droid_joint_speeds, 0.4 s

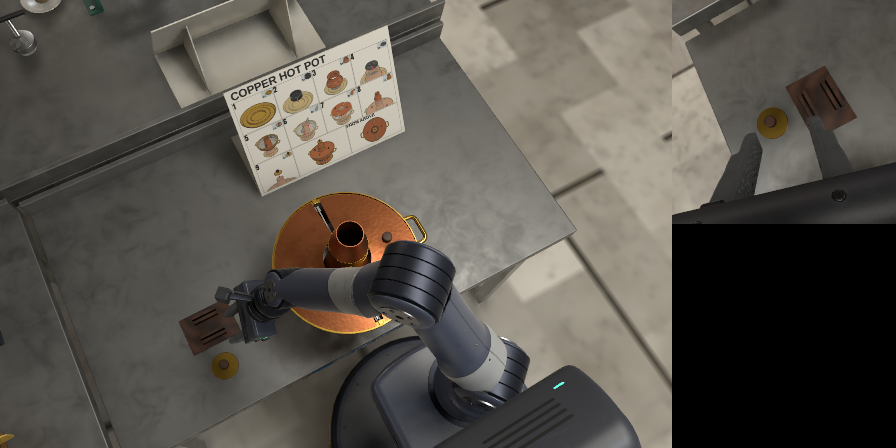R joints -41 36 104 58 22 91, 376 373 941, 13 53 -84, 98 -20 2, 44. Torso joints 541. Base. Camera 56 339 2195, 32 -19 -93, -45 -89 3

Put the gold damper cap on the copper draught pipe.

[-0.25, 0.50, -0.20, 0.62, -0.18, -0.58, 0.60, 0.000, 0.000, 0.000, 0.000]
